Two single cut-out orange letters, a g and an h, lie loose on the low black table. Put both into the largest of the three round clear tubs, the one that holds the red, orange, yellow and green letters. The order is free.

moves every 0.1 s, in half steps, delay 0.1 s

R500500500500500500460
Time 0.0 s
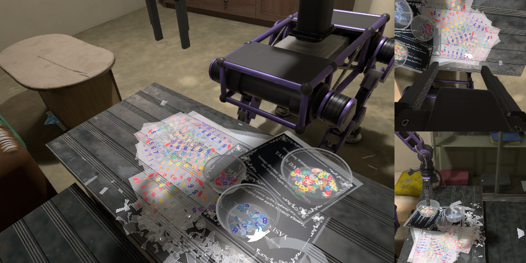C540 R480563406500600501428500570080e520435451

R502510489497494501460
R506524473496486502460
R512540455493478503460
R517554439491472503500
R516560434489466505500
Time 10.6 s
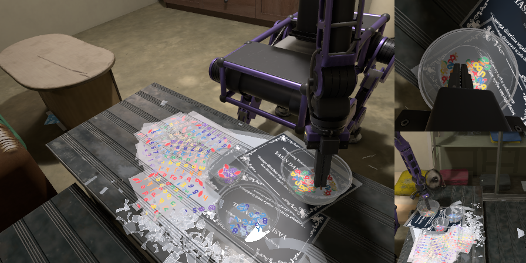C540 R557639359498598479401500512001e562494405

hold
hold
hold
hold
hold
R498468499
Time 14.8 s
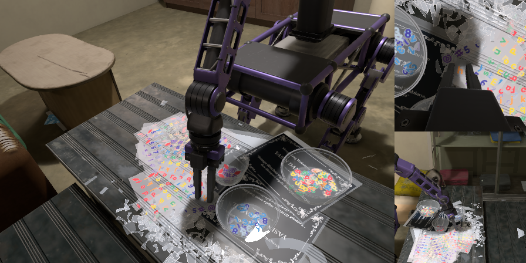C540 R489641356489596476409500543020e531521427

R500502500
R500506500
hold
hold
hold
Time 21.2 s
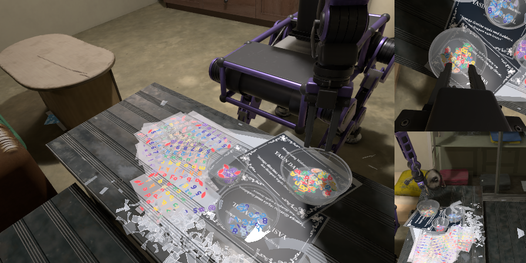C540 R554611365491598481409500543030e568466405

R507482507
hold
hold
hold
hold
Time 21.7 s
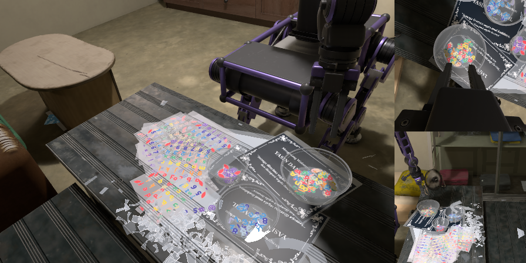C540 R555606367491598481410500543030e570460407

hold
hold
hold
hold
hold
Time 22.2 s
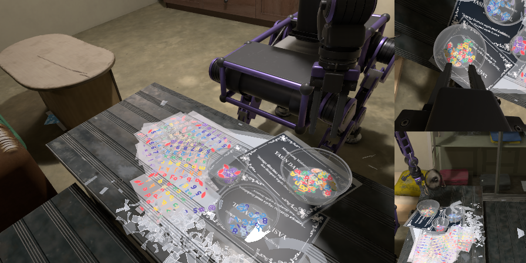C540 R555606367491598481410500543030e570460407

done
